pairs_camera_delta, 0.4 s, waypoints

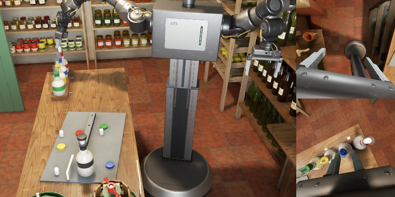R -602 -357 2171, -33 76 55, 9 -56 83, 30. L 490 -110 1405, -1 83 55, -99 -9 12, 110. Base. Camera 1187, 1 -83 -55

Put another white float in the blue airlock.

R: position x=+20 y=+64 z=-82 rotation rx=-0.4 ry=-3.9 rz=-4.6 grip=+12 | L: position x=-1 y=+0 z=+0
